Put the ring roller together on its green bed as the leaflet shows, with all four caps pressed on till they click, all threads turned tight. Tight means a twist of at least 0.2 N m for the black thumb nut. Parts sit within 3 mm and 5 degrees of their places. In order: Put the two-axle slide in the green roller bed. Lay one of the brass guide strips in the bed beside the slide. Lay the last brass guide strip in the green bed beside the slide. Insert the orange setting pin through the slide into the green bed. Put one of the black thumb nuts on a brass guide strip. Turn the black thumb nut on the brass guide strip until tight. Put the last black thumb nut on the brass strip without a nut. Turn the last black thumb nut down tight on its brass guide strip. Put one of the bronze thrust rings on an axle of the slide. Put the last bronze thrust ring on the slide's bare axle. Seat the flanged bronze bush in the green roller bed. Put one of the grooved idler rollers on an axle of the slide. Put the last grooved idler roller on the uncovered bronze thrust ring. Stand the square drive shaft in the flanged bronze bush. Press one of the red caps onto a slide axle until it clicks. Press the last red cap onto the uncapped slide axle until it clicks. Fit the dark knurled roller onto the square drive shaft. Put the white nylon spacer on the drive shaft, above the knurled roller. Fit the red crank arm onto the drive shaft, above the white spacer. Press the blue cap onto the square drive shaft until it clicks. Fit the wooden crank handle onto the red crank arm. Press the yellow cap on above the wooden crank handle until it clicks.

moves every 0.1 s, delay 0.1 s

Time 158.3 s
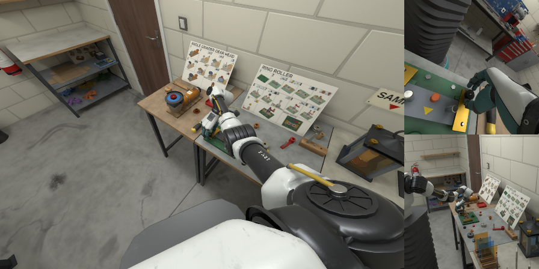C553 R513666372500600500427500432024t515526625i524565626m506567626r490540566l479539560e533601315 E478552

Rt500500499i500493500m500495500
Ri500493500m500497500
Rt501507499i499497499m500498499
Rt502518496i498494497m500495497r500500498l500500498
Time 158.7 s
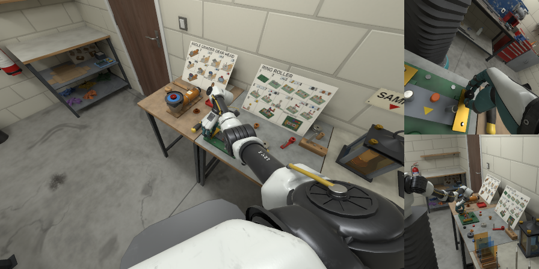C553 R513666372500600500427500432020t515526624i524559627m506563626r490540566l479539560e533601315 E478552

Rt502522494i498493496m500493496r500500497l501500497
R500498498500501500500t502519494r500500497
R499497498501508500500t502519495i499491497m500492497r500500497l501501497
R499497498501515500500r500500497
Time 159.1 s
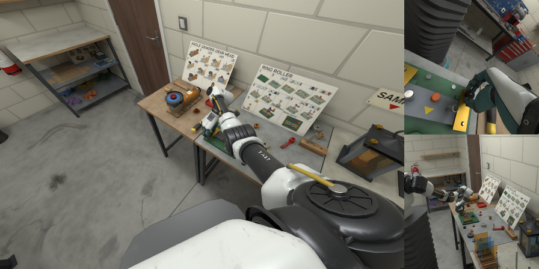C553 R514666372501600500424500435018t515529624i524560625m506563625r490540562l479539556e534603314 E478552

R499497498500522500500m500491497r500500497l500500498
R499497499500525501500r500500497l500500498
R499498499500527501500t504519494m499490496l500500498
R498498500501528500500t506522493i498491497m499488495r500501497l500501498
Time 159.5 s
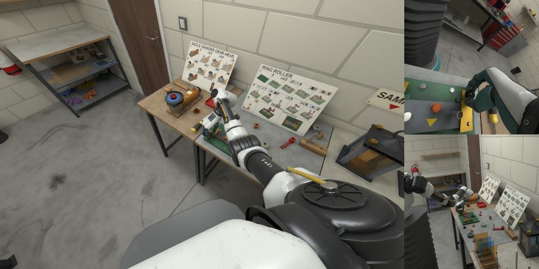C553 R513666372500600500409500458017t512530624i524558625m507564626r490540559l479540554e542612307 E478552

R498497500501529500500t507524492i498491497m499486494l500501498
R498497501501529500500t508525491m499485493
R498497501501523500500t510525491r499501499l500501499
R498497502501516500500t512525491m498484493
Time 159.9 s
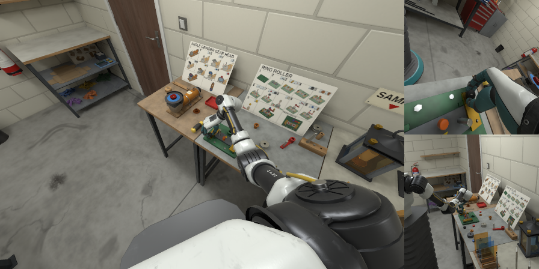C553 R513666372501600499400501495015t508530624i524556625m507565626r490541557l478541552e548620298 E478552

R498497502501512500500
R498497503501511500500t506523492i498495498m499483493r500502499
R499497504501511500500i498495498m499482492
R500497505501512500500t499518493m499482492
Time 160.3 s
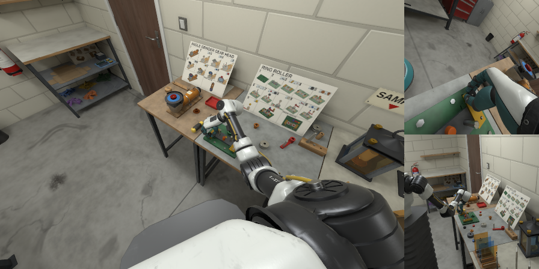C552 R513666372500600499401500511007t521537623i523553624m506564626r490543556l478542551e550622295 E478552

R502497505501519499500t495516494i499494498m499486495
R502497505502526499500
R503497505502530499500
R503498505502530499500t496516493i498493497m500484493
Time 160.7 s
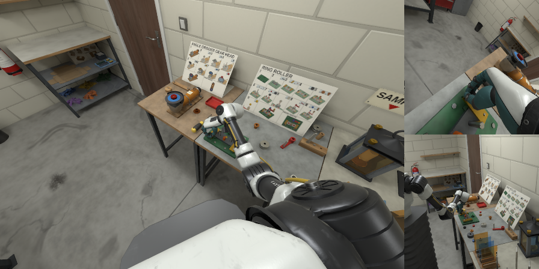C552 R512666372499600499407500538000t522544621i523551623m506563626r490543556l478542551e551627288 E478552

R505498505501524499500
R506499505501517499500
R506499504501513498500t496513494
R506499504501511498500i499491496
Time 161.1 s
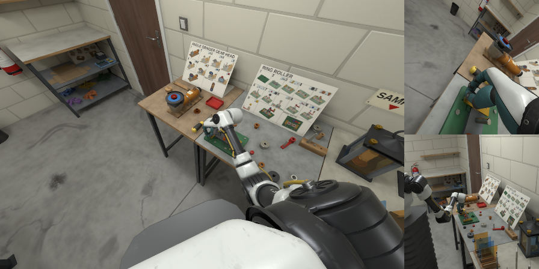C552 R512666372498600499422499563000t522543621i522553624m508563626r490543556l478542551e550629283 E478552

R507499504501511498500
R507499504501512497500
R507499503501519497500i498492497
R507500502501526498500
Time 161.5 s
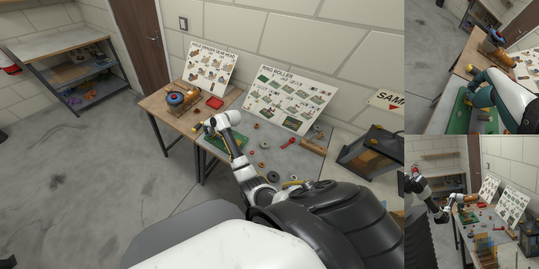C552 R512666373499600499433500574000t523546620i523552624m508563626r490543556l478542551e547631279 E478552

R507500502501526498500
R508500501500520497500
R509501501500512497500m497484493
hold
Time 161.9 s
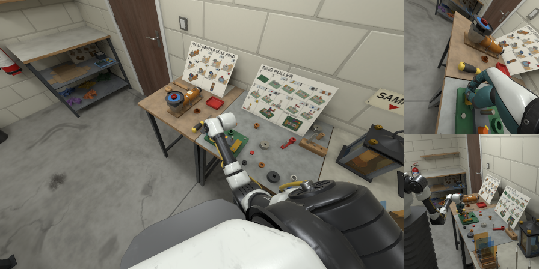C553 R512665373498600500459499591000t522546620i523554625m508563626r490543556l478542551e542632275 E478552

hold
hold
R501498499500500500500
hold
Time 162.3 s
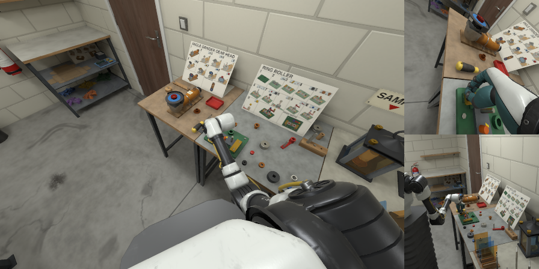C553 R512665373498600500461499592000t524546620i524554625m506563626r490543556l478542551e541632275 E478552

R502499499
hold
R499498498500500500500
hold
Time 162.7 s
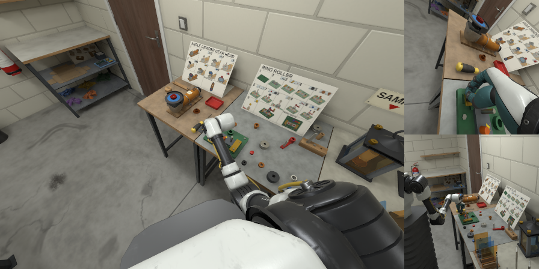C553 R511665373496600500461498592000t522546620i523554625m505562626r490543556l478542551e540632275 E478552

hold
R501498498
Rt496510495
R502499497500497497500t496509495i498490496
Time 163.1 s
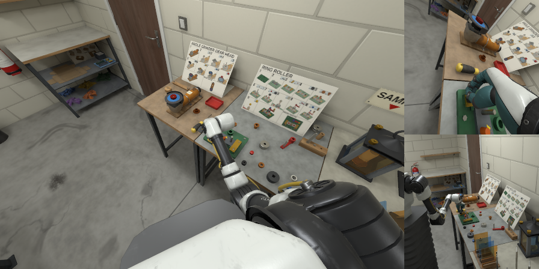C553 R510665373495600500461498592000t521547620i523555625m505560626r490543556l478542551e540632274 E478552

R506500497500479495500t495501498i499496498m500492496r500499502l500500501
R510502497500460495500t494487502i500508500m501501498r500499503l501498505
R511502498500449497500t493476504i501515501m501508499r500498508
R509502498500446498500t492472506i501514501m501509500r500499505l501498506
